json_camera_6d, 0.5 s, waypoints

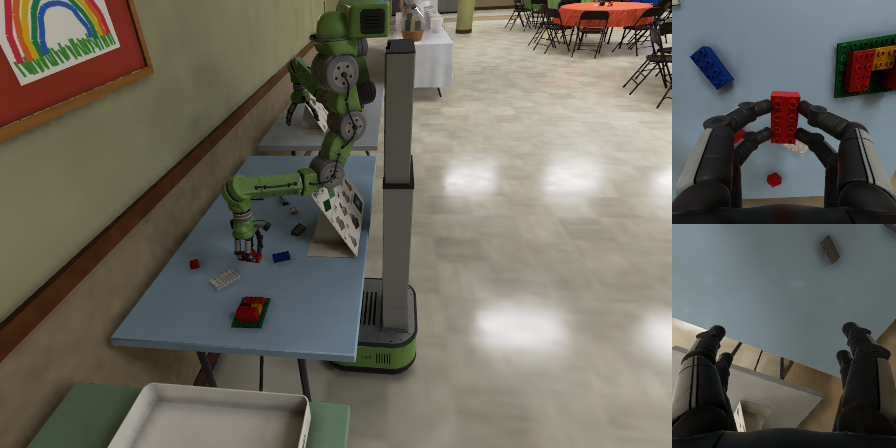R -168 -522 2002, 6 84 54, -95 21 -23, 126, tips 18 -74 147, 18 74 147, -18 74 147, -18 -74 147. L -289 104 1361, 6 83 55, -26 55 -80, 25, tips 18 21 146, 18 -20 146, -18 -21 146, -18 21 146. Base. Camera 1680, -6 -84 -54
{"right": {"position": [-0.168, -0.522, 2.002], "rotation": [0.311, 0.500, -0.809, -0.949, 0.213, -0.233], "gripper": 0.126, "thumb": [0.018, -0.074, 0.147], "index": [0.018, 0.074, 0.147], "middle": [-0.018, 0.074, 0.147], "ring": [-0.018, -0.074, 0.147]}, "left": {"position": [-0.289, 0.104, 1.361], "rotation": [0.965, 0.096, -0.245, -0.256, 0.550, -0.795], "gripper": 0.025, "thumb": [0.018, 0.021, 0.146], "index": [0.018, -0.020, 0.146], "middle": [-0.018, -0.021, 0.146], "ring": [-0.018, 0.021, 0.146]}, "base": [0.000, 0.000, 0.000]}

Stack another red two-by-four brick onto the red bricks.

{"right": {"position": [-0.168, -0.522, 2.001], "rotation": [0.311, 0.501, -0.808, -0.949, 0.214, -0.233], "gripper": 0.126, "thumb": [0.018, -0.074, 0.147], "index": [0.018, 0.074, 0.147], "middle": [-0.018, 0.074, 0.147], "ring": [-0.018, -0.074, 0.147]}, "left": {"position": [-0.277, 0.178, 1.272], "rotation": [0.993, 0.014, -0.119, -0.107, 0.546, -0.831], "gripper": 0.010, "thumb": [0.018, -0.002, 0.135], "index": [0.018, 0.015, 0.127], "middle": [-0.018, 0.011, 0.131], "ring": [-0.018, -0.012, 0.130]}, "base": [0.000, 0.000, 0.000]}
